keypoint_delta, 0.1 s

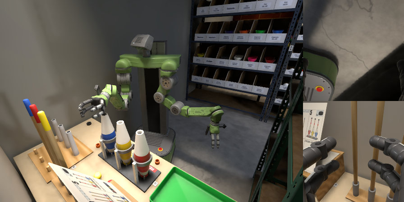R -324 366 624, -20 1 -98, -98 0 20, 42, tips 18 -29 146, 18 29 147, -18 29 146, -18 -29 146. L 432 828 917, -1 100 0, 1 0 -100, 126, tips 18 74 147, 18 -74 147, -18 -74 147, -18 74 147. Base. Camera 1341, -2 45 89, 100 5 0

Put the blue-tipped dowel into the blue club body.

R456503479498500498490500503t500499500i500502500m500501500r500499500
